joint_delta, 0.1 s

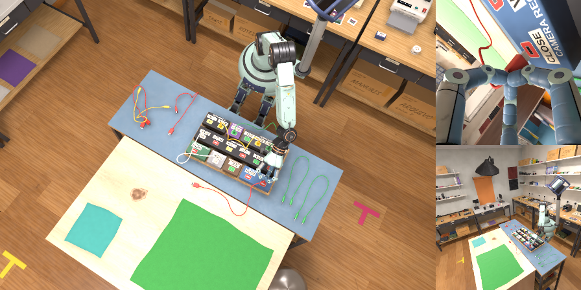R joints -37 33 100 -106 29 13, 582 332 101, 77 7 -63, -32 91 -28, 0, tips 0 -8 134, 6 3 131, -6 7 135. Torso joints 255. Base. Camera 1095 351 1626, -34 -18 -92, -52 85 2

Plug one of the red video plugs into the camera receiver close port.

R497507491534506477500t500510493i493496495m512489489 B500500500
